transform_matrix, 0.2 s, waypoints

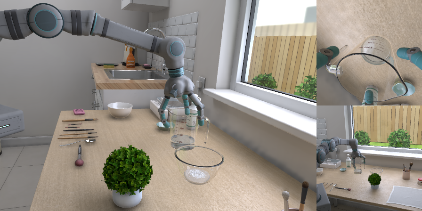R 608 591 869, 18 18 -97, -95 30 -13, 134, tips 0 -80 179, 64 37 179, -67 38 179. Camera 946 -286 1161, -45 86 -25, 88 48 5
matrix: -0.264 -0.947 0.184 0.608 -0.939 0.296 0.177 0.591 -0.222 -0.126 -0.967 0.869; gripper: 0.134; thumb: 0.000 -0.080 0.179; index: 0.064 0.037 0.179; middle: -0.067 0.038 0.179

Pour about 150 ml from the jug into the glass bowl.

matrix: -0.264 -0.947 0.184 0.607 -0.938 0.296 0.178 0.591 -0.223 -0.126 -0.967 0.865; gripper: 0.126; thumb: 0.000 -0.083 0.179; index: 0.056 0.033 0.179; middle: -0.060 0.035 0.179
